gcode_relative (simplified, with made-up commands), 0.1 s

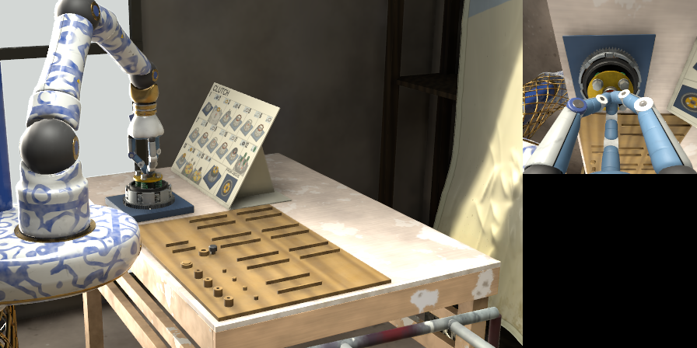R 277 468 111, 1 1 -100, 97 -22 1, 0, tips 0 -3 145, 6 4 146, -3 5 146. Base. Camera 144 -1590 708, 20 94 -29, 98 -21 1

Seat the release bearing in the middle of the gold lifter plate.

G91 G1 X0.0 Y0.0 Z0.0 A0.0 B0.0 C0.0 S45.1
M100 (middle) 0.1 0.1 1.4
